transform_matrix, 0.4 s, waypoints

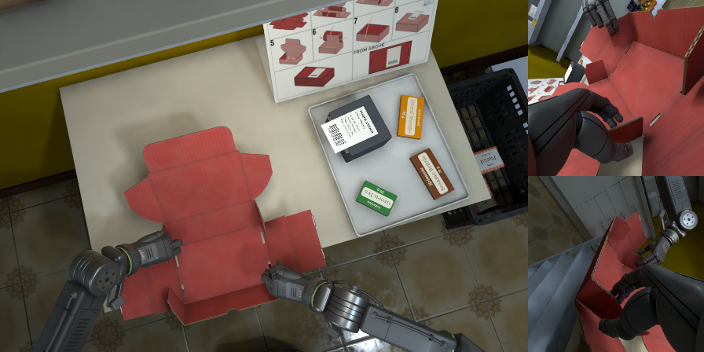R 513 -135 69, 43 2 -90, 18 98 10, 30, tips 13 18 105, 20 60 105, 5 60 105, -8 34 55, -18 33 50. L 626 112 64, 23 1 -97, -4 100 0, 30, tips 12 -18 105, 20 -61 105, 5 -60 105, -8 -34 56, -18 -33 50. Base. Camera 538 -101 1052, 20 -4 -98, -21 -98 0
right matrix: -0.883 0.179 0.434 0.513 0.206 0.978 0.016 -0.135 -0.422 0.104 -0.901 0.069; gripper: 0.030; thumb: 0.013 0.018 0.105; index: 0.020 0.060 0.105; middle: 0.005 0.060 0.105; ring: -0.008 0.034 0.055; little: -0.018 0.033 0.050
left matrix: -0.973 -0.044 0.227 0.626 -0.043 0.999 0.009 0.112 -0.227 -0.001 -0.974 0.064; gripper: 0.030; thumb: 0.012 -0.018 0.105; index: 0.020 -0.061 0.105; middle: 0.005 -0.060 0.105; ring: -0.008 -0.034 0.056; little: -0.018 -0.033 0.050
base: 0.000 0.000 0.000

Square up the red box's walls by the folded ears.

right matrix: -0.884 0.180 0.432 0.513 0.207 0.978 0.018 -0.135 -0.419 0.105 -0.902 0.069; gripper: 0.020; thumb: 0.013 0.024 0.105; index: 0.020 0.055 0.105; middle: 0.005 0.055 0.105
left matrix: -0.970 -0.051 0.238 0.625 -0.050 0.999 0.010 0.112 -0.238 -0.002 -0.971 0.063; gripper: 0.020; thumb: 0.012 -0.025 0.104; index: 0.020 -0.057 0.105; middle: 0.005 -0.055 0.104; little: -0.018 -0.032 0.049
